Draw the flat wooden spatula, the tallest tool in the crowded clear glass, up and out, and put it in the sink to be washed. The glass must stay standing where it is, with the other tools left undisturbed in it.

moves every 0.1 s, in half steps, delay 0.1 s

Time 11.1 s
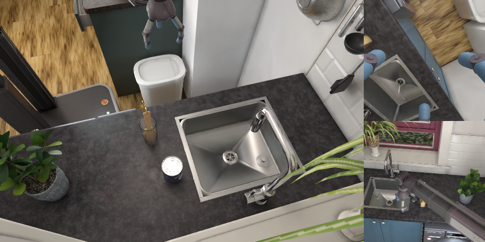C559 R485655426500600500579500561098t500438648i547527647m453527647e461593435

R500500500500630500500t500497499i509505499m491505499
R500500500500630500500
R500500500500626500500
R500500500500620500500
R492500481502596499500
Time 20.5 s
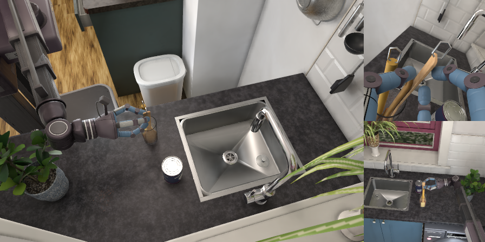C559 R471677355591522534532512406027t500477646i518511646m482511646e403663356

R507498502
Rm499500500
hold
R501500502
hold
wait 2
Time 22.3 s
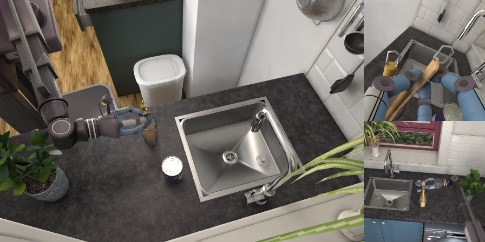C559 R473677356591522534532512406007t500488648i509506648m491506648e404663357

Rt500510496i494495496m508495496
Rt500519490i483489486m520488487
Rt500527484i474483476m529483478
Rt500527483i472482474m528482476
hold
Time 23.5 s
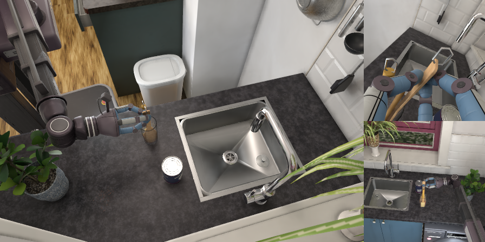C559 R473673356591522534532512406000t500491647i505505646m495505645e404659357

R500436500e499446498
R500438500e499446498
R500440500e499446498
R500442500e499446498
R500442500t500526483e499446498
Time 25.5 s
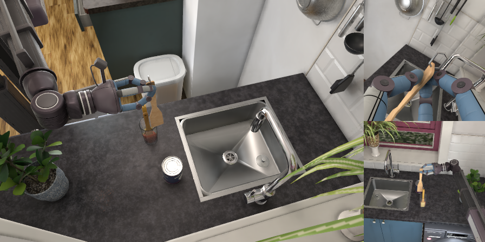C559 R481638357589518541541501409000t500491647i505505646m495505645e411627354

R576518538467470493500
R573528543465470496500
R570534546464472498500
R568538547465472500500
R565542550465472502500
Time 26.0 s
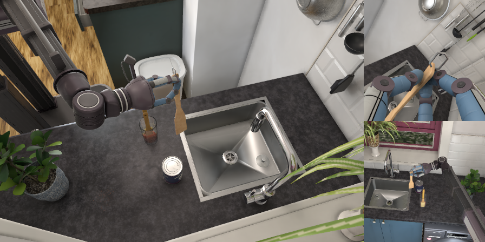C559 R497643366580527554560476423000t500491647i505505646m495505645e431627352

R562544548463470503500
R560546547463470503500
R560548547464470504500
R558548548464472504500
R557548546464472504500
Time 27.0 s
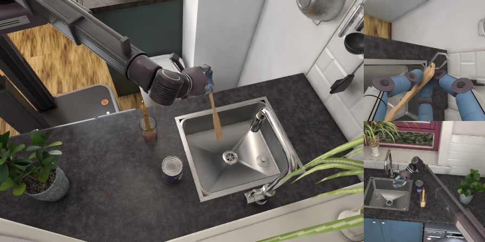C559 R523665387550563560585452479000t500491647i505505646m495505645e471627365

R560544532465472502500
R560540526465472502500
R561538524463472501500
R559536516462472499500
R557534510462474499500
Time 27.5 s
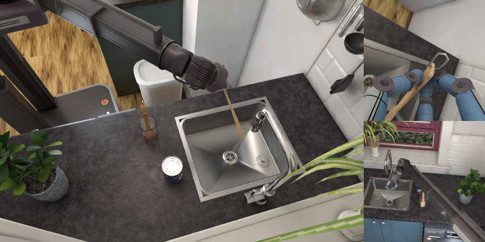C559 R537675393537578550586451512000t500491647i505505646m495505645e491627375

R556530500462474497500
R552528491462476497500
R546524480461476495500
R541522469461478495500
R533518457459478495500
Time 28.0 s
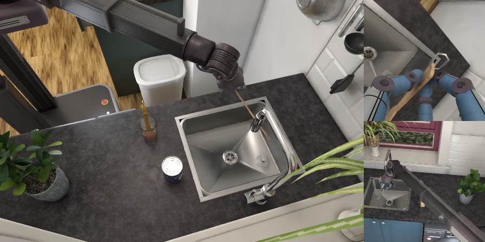C559 R548682391531590531580457543000t500491647i505505646m495505645e506627384

R524514447459480495500
R512510442461482495500
R504506443465484496500
R498504452474488497500
R497502463483492499500
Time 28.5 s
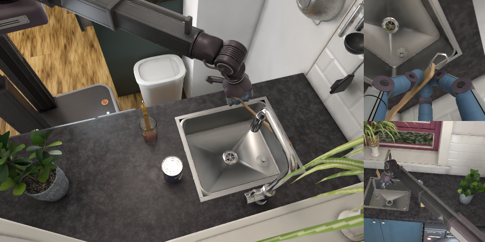C559 R552685378532594509570470565000t500491647i505505646m495505645e511627385

R498502480489496499500
hold
hold
hold
hold
R500502500
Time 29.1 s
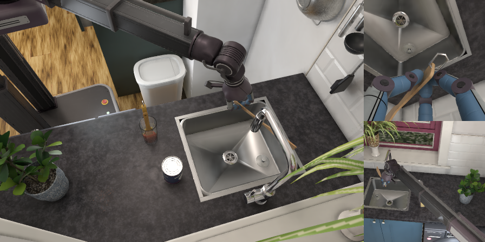C559 R552685375532595504568474568000t500491647i505505646m495505645e511627385

R500510500e500510500
R500520500e499520498
R498532501e498532501
R498540501e498540501
R500548500e500546500
R500556500e504550499
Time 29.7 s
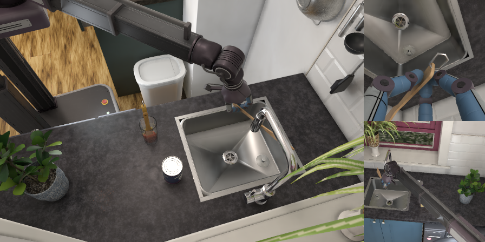C559 R552690375532595504568474568000t500491647i505505646m495505645e511632385

R500564500e506554500
R501566502e506554500
R501566502e504554501
R500566500e504554499
R500564500e502554499
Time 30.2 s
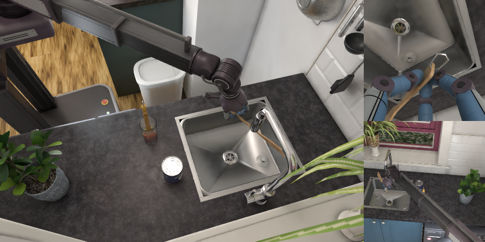C559 R552702375530595504569475568000t500491647i505505646m495505645e511644385

R500562500e499554498
R500562500e500554500
R500562500e499554498
R500562500e502554499
R500564500e502554499
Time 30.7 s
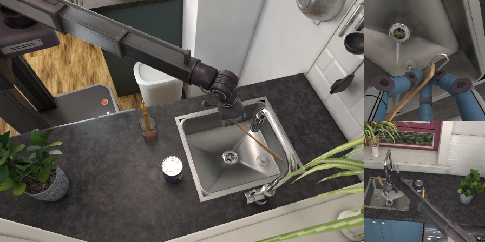C559 R552715375531595504569475568000t500491647i505505646m495505645e511656385

R500564500e502554499
R500564500e502554499
R500564500e502554499
R500564500e502554499
R500564500e500554500
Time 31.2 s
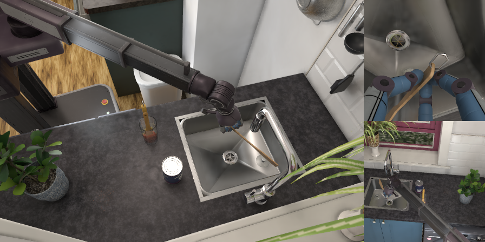C559 R552727375531595504569475568000t500491647i505505646m495505645e511669385

R500566500e502554499
R500564500e502554499
R500562500e500554500
R500564500e500554500
R500562500e500554500
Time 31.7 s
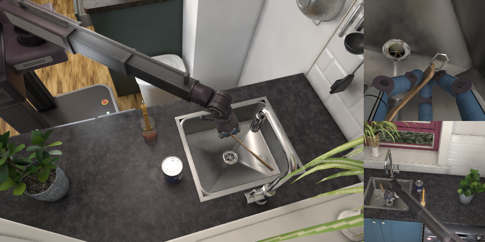C559 R552740375530595504569475568000t500491647i505505646m495505645e511681385

R500564500e502554499
R500564500e502554499
R500564500e502554499
R500564500e500554500
R500560500e498554501
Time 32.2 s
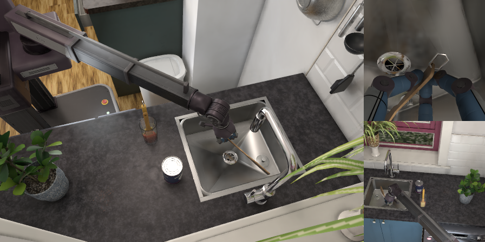C559 R552752375531595504569475568000t500491647i505505646m495505645e511694385

R500554500e496554499
R500544500e494546500
R500530500e496532499
R500516500e498518501
hold
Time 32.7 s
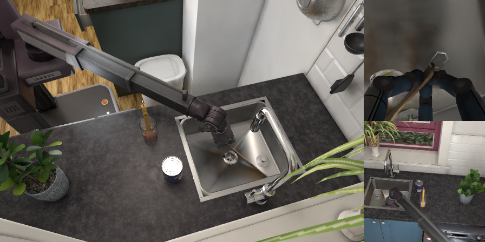C559 R552763375532595504568474568000t500491647i505505646m495505645e511705385

hold
hold
Rt500518490i481488485m518488486
Rt500504498i495497497m505497497
Rt500499500i501500500m499500500
Rt500499500i501500500m499500500
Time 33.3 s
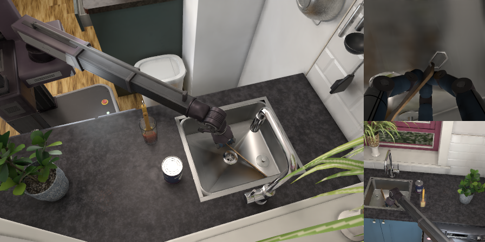C559 R552764375532595504568474568001t500490647i506505646m495505645e511706385

Rt500499499i501500499m499501499
Rt500499499i501501499m499501499
Rt500494499i506503500m494503500
Rt500488499i511505500m488505501
Rt500485500i516507501m484507502
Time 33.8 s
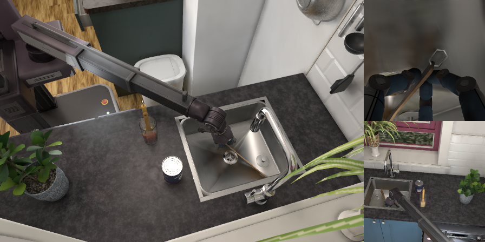C559 R552764375532595504568474568009t500486647i509507646m492507645e511706385

Rt500484500i517508500m482508501
Rt500486500i519510500m484508500
Ri517508500
hold
Ri502501500m498501500
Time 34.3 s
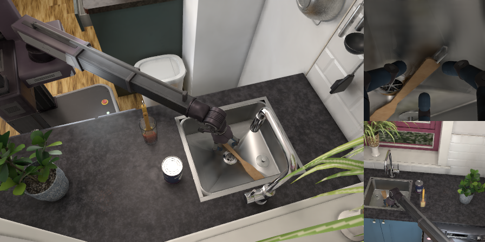C559 R552764375532595504568474568057t500464646i533519646m469518646e511706385

Ri497499500
hold
Rt500498500
hold
Rt500498501
hold
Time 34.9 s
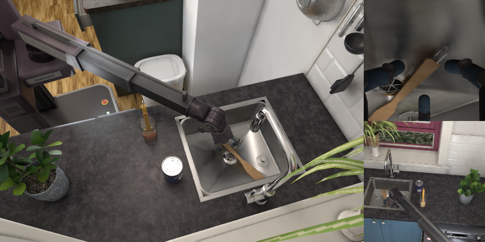C559 R552764375532595504568474568060t500462647i534519646m467519646e511706385

hold
R500492500e499492498
R501480502e499480498
R501464502e499464498
R500448500t500501499e496454499
R500436500e493448498
R500432500e491446498
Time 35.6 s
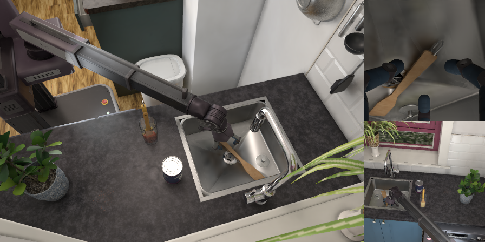C559 R552759375532595504568474568061t500461647i534519646m467519646e511701385

R500432500e493446498
R500436500e498446499
R500434500e498446499
R500436500e499446498
R500436500e499446498
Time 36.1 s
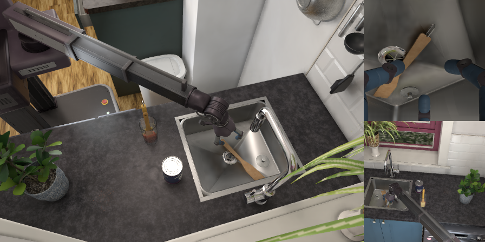C559 R552746375533594504568473568060t500462646i534519646m467519646e510688385

R500436500e499446498
R500436500e498446499
R500436500e499446498
R500436500e499446498
R500442500e502446499
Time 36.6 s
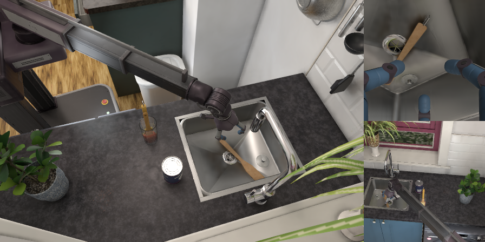C559 R552733375533594504568473568060t500462646i534519646m467519646e510675385

R500452500e506450500
R500468500e506466500
hold
hold
hold
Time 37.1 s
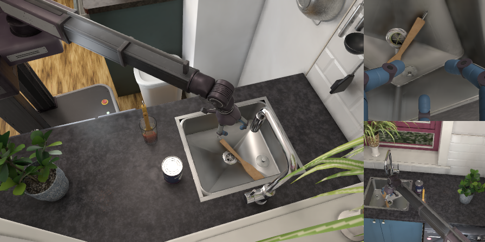C559 R552724375532595504568474568060t500462646i534519646m467519646e511666385

hold
hold
hold
hold
hold
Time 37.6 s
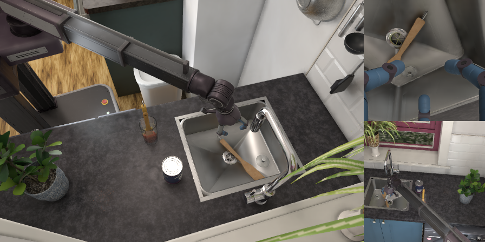C559 R552725375532595504568474568060t500462646i534519646m467519646e511666385

hold
hold
hold
hold
hold
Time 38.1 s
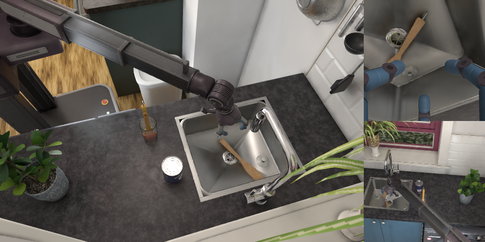C559 R552725375532595504568474568060t500462646i534519646m467519646e511666385

done
